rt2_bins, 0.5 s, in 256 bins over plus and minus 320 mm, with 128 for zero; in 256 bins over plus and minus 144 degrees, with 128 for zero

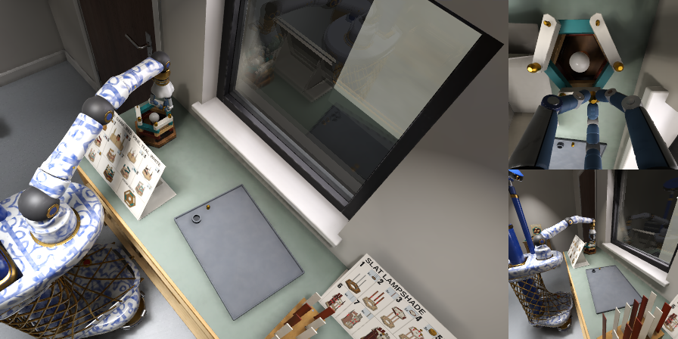R 666 197 193, 0 0 -100, 87 -48 0, 11, tips 0 -13 146, 11 6 146, -13 7 146. Base. Camera 60 -728 1423, 47 30 -83, 71 -69 15

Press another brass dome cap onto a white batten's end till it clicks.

0 128 128 128 128 128 128 255 128 128 128 128 128 128 128 128 128 129 160 128
